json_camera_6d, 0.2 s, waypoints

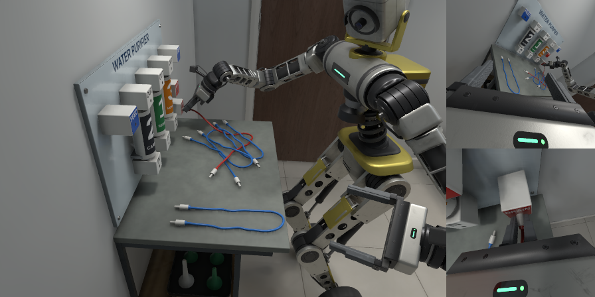R -144 -163 1196, -69 58 44, 7 -55 83, 13. L 230 129 563, -86 -23 46, 45 -78 44, 110. Base. Camera 616, 1 -83 -55
{"right": {"position": [-0.144, -0.163, 1.196], "rotation": [-0.724, -0.600, -0.340, 0.067, -0.552, 0.831], "gripper": 0.013}, "left": {"position": [0.230, 0.129, 0.563], "rotation": [-0.258, -0.580, -0.773, 0.448, -0.780, 0.437], "gripper": 0.110}, "base": [0.000, 0.000, 0.000]}

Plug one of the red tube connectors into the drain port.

{"right": {"position": [-0.142, -0.162, 1.196], "rotation": [-0.723, -0.600, -0.341, 0.065, -0.551, 0.832], "gripper": 0.028}, "left": {"position": [0.230, 0.129, 0.563], "rotation": [-0.257, -0.581, -0.772, 0.448, -0.780, 0.437], "gripper": 0.110}, "base": [0.000, 0.000, 0.000]}
